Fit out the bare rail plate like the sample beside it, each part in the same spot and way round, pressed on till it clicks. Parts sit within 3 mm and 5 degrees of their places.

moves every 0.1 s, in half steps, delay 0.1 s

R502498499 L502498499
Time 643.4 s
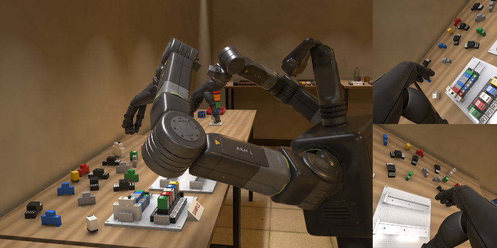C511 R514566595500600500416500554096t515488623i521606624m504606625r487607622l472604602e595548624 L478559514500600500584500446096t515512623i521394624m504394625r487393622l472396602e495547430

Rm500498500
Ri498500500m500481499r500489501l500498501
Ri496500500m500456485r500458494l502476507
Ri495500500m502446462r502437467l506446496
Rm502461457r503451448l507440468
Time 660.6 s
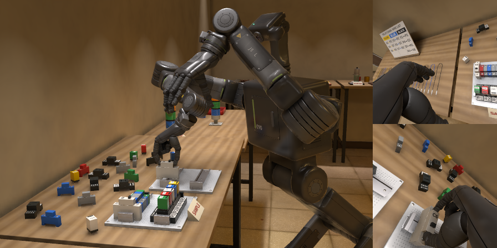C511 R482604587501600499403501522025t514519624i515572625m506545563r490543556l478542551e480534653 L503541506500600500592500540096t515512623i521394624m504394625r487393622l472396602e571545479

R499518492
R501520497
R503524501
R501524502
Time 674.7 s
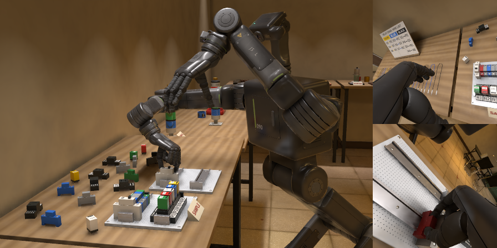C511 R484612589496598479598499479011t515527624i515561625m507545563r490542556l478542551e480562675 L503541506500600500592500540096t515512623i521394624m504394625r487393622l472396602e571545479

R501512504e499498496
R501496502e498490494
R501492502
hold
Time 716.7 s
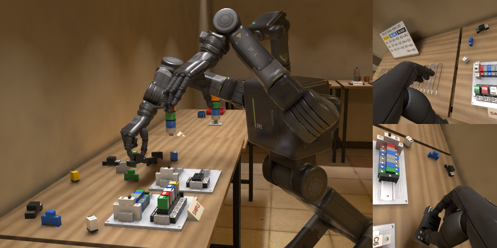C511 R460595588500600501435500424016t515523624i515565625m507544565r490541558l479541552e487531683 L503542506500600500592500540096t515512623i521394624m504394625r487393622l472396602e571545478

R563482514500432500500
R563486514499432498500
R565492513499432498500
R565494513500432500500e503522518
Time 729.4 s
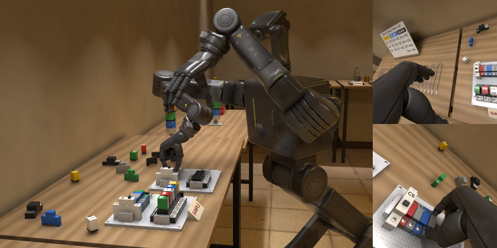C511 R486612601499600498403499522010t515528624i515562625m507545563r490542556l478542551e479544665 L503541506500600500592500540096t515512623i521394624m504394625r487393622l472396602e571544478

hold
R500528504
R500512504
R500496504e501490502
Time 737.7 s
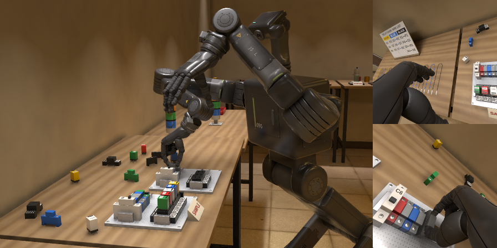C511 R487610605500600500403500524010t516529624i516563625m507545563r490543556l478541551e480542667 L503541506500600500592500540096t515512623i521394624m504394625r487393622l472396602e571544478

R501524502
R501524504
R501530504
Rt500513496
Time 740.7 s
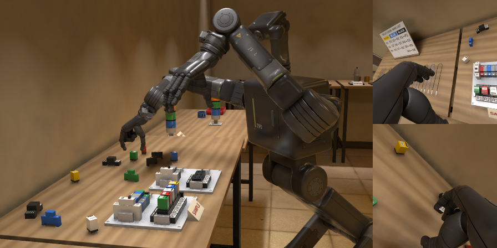C511 R443602641503599513402501519037t515511624i515582625m506544574r490540565l479539559e494543703 L503541507500600500592500540096t515512623i521394624m504394625r487393622l472396602e571545478

R414510572508496499500r500500501e509512512
R419518568506496500500e502510506
R429524560505498502500
R450532543
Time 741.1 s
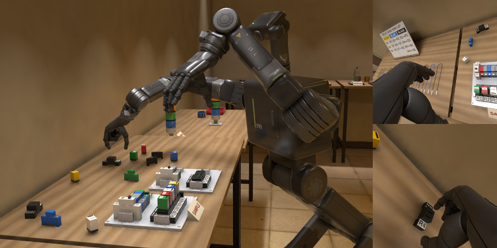C511 R425606655504598518401501517037t515511624i515582625m506544574r490540566l479539559e495545705 L503541507500600500592500540096t515512623i521394624m504394625r487393622l472396602e571545478

R471532524503500501500
R488520509
hold
hold
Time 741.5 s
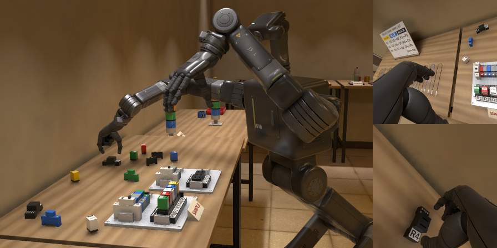C511 R421611658504598519401500517037t515511624i515582625m506544574r490540566l479539559e495547705 L503541507500600500592500540096t515512623i521394624m504394625r487393622l472396602e571545479

hold
hold
R502498499
hold
R503498497
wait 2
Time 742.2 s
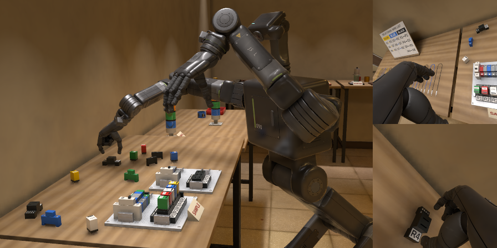C511 R421611658503598519401500517037t515511624i515582625m506544574r490540566l479539559e494547704 L503541507500600500592500540096t515512623i521394624m504394625r487393622l472396602e571545479

hold
R504510500t500505500i500495500
R504524500
R504532500500498500500t499505500i500495500
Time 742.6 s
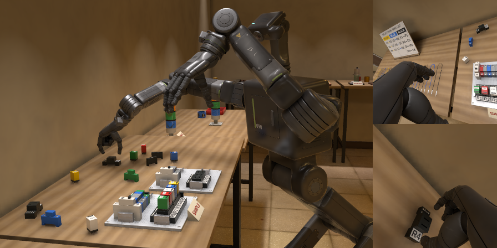C511 R422613658503598519401500517033t515513624i515579625m506544574r490540566l479539559e494548704 L503541507500600500592500540096t515512623i521394624m504394625r487393622l472396602e571545479

R502528499t499504500i500495500
R502516499t500504500i500495500
Rt500504500i500495500
Rt500504500i500495500
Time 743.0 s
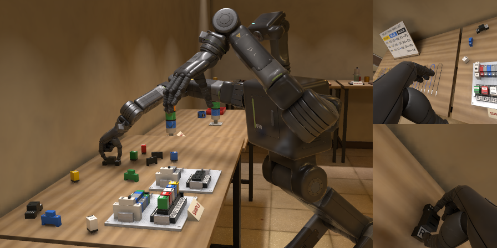C511 R422618658503598519401500516025t515518624i515574625m506543574r490540566l479539559e494550704 L503541507500600500592500540096t515512623i521394624m504394625r487393622l472396602e571545479

Rt500504500i500495500
Rt500504500i500495500
Rt500504500i500494500
Rt500504500i500494500
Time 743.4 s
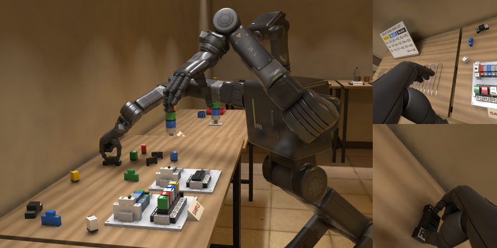C511 R422618658503598519401500516018t515523624i515569626m506543574r490540566l479539559e494550704 L503541507500600500592500540096t515512623i521394624m504394625r487393622l472396602e571545479

Rt500501500i500498499
R502494499t501505499i501493498m500500499r500500499
R506480498t501511498i502488497m500500497r500500497l501500498
R514462492t501515496i502486496
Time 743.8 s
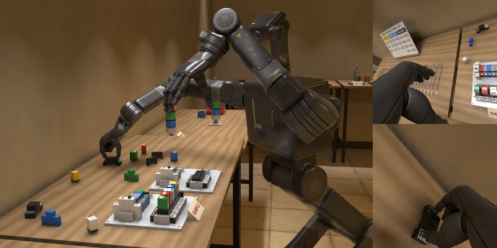C511 R422617658503598519401500516017t515523624i515567625m506544574r490540566l479539559e494549704 L503541507500600500592500540096t515512623i521394624m504394625r487393622l472396602e571545478

R543456477m500500497r500500497l501500497
R572460459t501516496i501486496m500500497r500500497e507482506
R597470445500502500500t501515497m500500497r500500497l501500497e502482499
R607478439m500500497r500500497e497486493
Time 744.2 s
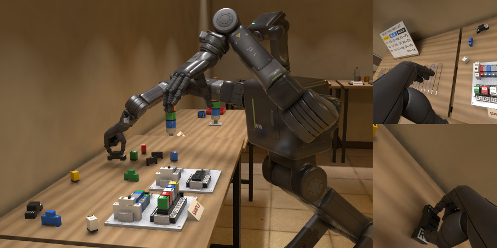C511 R432609652503598519401500516015t515524624i515566625m506544570r490540562l479539556e496546706 L503541507500600500592500540096t515512623i521394624m504394625r487393622l472396602e571545479

R614486434500502500500m500500497r500500497l500500498e489488483
R614490434499502498500e481484473
R616496433m500500497r500501498l500501498
R616498433501502497500
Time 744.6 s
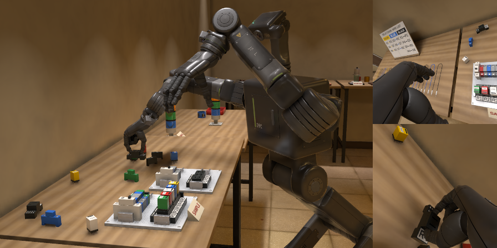C511 R455607639503598519402500518015t515524624i515566625m506544566r491540559l479539553e493544701 L503542507500600500592500540096t515512623i521394624m504394625r487393622l472396602e571545478

R616498433502504499500
R616498433m500501498r499501499l500501499e455480408
R615498431499502498500e462450386 Le502500499
R618498433499502498500e474418362
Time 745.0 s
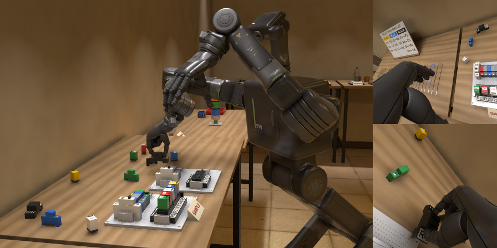C511 R478607625503598519402499519016t515524624i515566625m506544563r490541557l479541552e484538683 L503541507500600500592500540096t515512623i521394624m504394625r487393622l472396602e571544479

R618498433r500501499l500501499e486424342
R615498436e501436338
R604500442501502497500e514452349
R592502449r500502499e530454362
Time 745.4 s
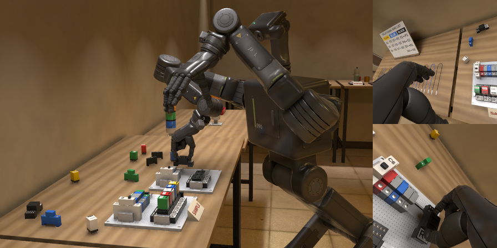C511 R502607612503598519402499520016t515524624i515566625m506545563r490542556l478542551e484524650 L503542506500600500592500540096t515512623i521394624m504394625r487393622l472396602e571544479

R567508463499502498500e526474397
R540516480e515498438
R517514493
hold
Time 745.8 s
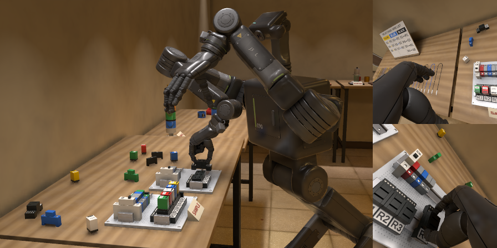C511 R514609605504598519402499521016t515524624i515566625m506545563r490543555l478542551e488522635 L503542506500600500592500540096t515512623i521394624m504394625r487393622l472396602e571545479

hold
hold
hold
hold
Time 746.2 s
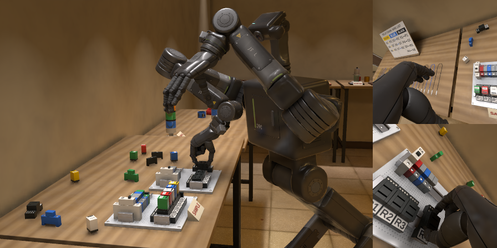C511 R514609605504598519402500521016t515524624i515566625m506545563r490543555l478542551e488522635 L503541506500600500592500540096t515512623i521394624m504394625r487393622l472396602e571545479

hold
R500500504
hold
hold
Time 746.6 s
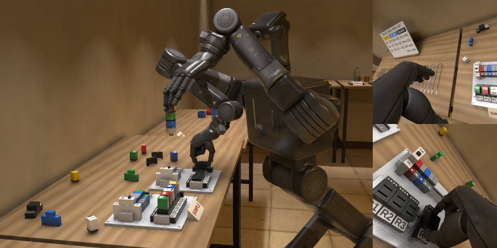C511 R514610605504598519402500521016t515524624i515566625m506545563r490543555l478542551e488522635 L503541506500600500592500540096t515512623i521394624m504394625r487393622l472396602e571545479

hold
R498508494
R494516485501500502500
R496520484
R498518490
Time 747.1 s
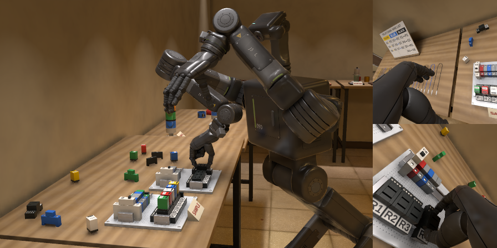C511 R513613603504598520402499521016t515524624i515566625m506545563r490543555l478542551e488524632 L503542506500600500592500540096t515512623i521394624m504394625r487393622l472396602e571545479

R501522497
R500526500
R501526502
R501532504
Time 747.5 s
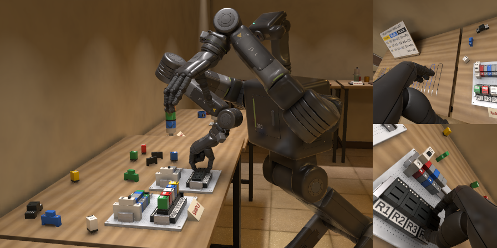C511 R513615602503598519402499521016t514525624i515566625m506545563r490543555l478542551e487527630 L503541506500600500592500540096t515512623i521394624m504394625r487393622l472396602e571545479

R500532504
R500528504
R496500501500500500500
hold
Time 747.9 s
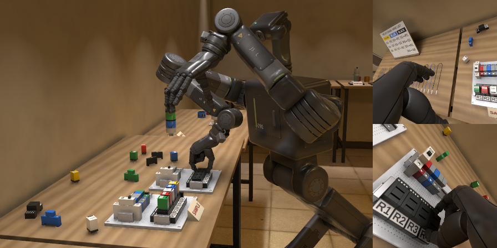C511 R513615602504598519402499522016t514525624i515566625m506545563r490543555l478542551e487527631 L503542506500600500592500540096t515512623i521394624m504394625r487393622l472396602e571545479

hold
hold
hold
R501500504
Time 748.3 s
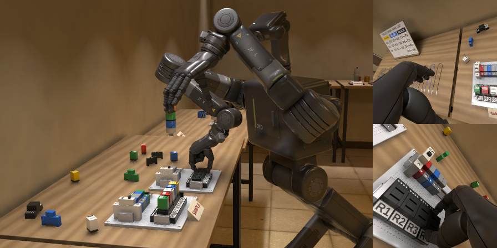C511 R512615601503598519402499522016t514524624i515565625m506545563r490543555l478542551e487526631 L503541506500600500592500540096t515512623i521394624m504394625r487393622l472396602e571545479

R502498506
hold
hold
R501498504
hold
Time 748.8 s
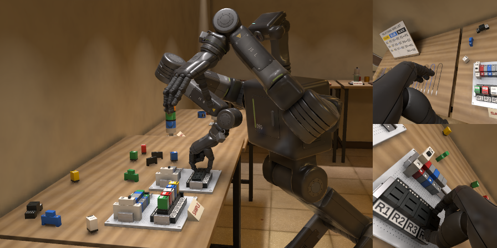C511 R513615602503598519402499522016t515524624i515566625m506545563r490543555l478542551e487526631 L503541506500600500592500540096t515512623i521394624m504394625r487393622l472396602e571545479

L501498504
hold
Rt500508498i501493498
R501500504t499500500i500499500
Rt500499500i500501500
R501502504t500498500i500501500
Rt500498500i500502500
R501498502t500497500i500503500
R501484502t500491500i500509500m500499504r500498504l500499503
R499464503t500486500i500513500m500498507
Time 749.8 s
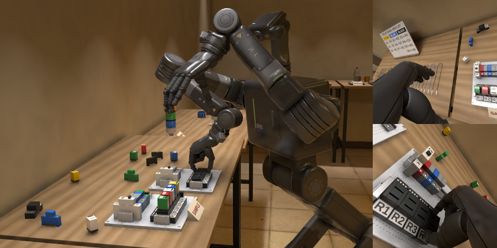C511 R513615602503598519402499522022t515520624i515570625m506545563r490543556l478542551e487526631 L503542506500600500592500540096t515512623i521394624m504394625r487393622l472396602e571545479

R490440497t500492500m500499508r500498507l501498506
R474422489m500500506r500500504l500499504e513446549
R451422478m500501504r500500504l500500503e524434551
R427442466l500500502e520452540
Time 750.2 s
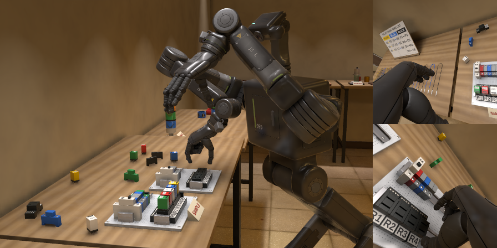C511 R509602600503598519402499522037t514511624i515582625m506543572r490541563l478540557e490515640 L503541506500600500592500540096t515512623i521394624m504394625r487393622l472396602e571545479

R410464456m500500502r500500502e504486526
R399484451e492510512
R405496455r500499501l501500501
R419500463r500499501
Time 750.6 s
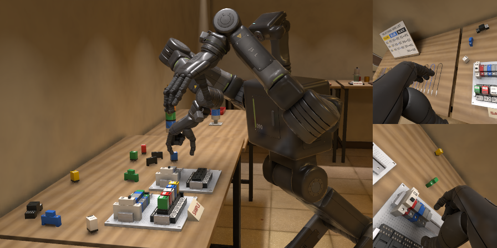C511 R490595590504598520402499522037t515511624i515582625m506543574r490541565l478540558e490515643 L503542506500600500592500540096t515512623i521394624m504394625r487393622l472396602e571545479

R448500477
R477500490
hold
hold
